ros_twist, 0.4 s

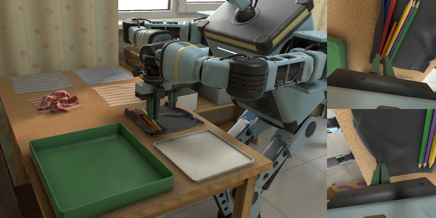R 361 -111 17, 0 1 -100, 100 -2 0, 2. L 517 3 50, 0 2 -100, -100 1 0, 11. Base. Camera 1028 847 506, -50 -77 -40, -85 53 5

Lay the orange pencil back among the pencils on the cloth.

right_twist: {linear: {x: 0.000, y: 0.000, z: 0.000}, angular: {x: 0.00, y: 0.00, z: 0.00}}
right_gripper: {position: 0.005}
left_twist: {linear: {x: -0.012, y: -0.009, z: -0.044}, angular: {x: 0.00, y: 0.00, z: 0.00}}
left_gripper: {position: 0.011}
cmd_vel: {linear: {x: 0.000, y: 0.000}, angular: {z: 0.000}}
